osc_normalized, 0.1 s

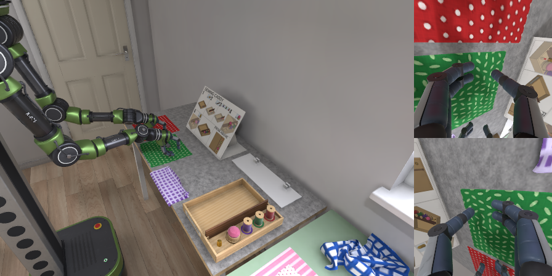R 659 -90 50, 48 0 -88, -88 0 -48, 30, tips 0 -24 145, 12 23 147, -12 24 147. L 657 107 49, 48 0 -88, 88 -1 48, 30, tips 0 24 146, 12 -23 147, -12 -24 147. Base. Camera 279 -1093 837, 42 72 -56, 86 -50 0

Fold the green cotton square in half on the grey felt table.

[-0.150, -0.006, 0.012, 0.000, 0.000, 0.000, 0.52, 0.000, 0.000, 0.000, 0.000, 0.000, 0.000, 0.000, 0.000, 0.000, -0.150, 0.006, 0.012, 0.000, 0.000, 0.000, 0.52, 0.000, 0.000, 0.000, 0.000, 0.000, 0.000, 0.000, 0.000, 0.000, 0.000, 0.000, 0.000]
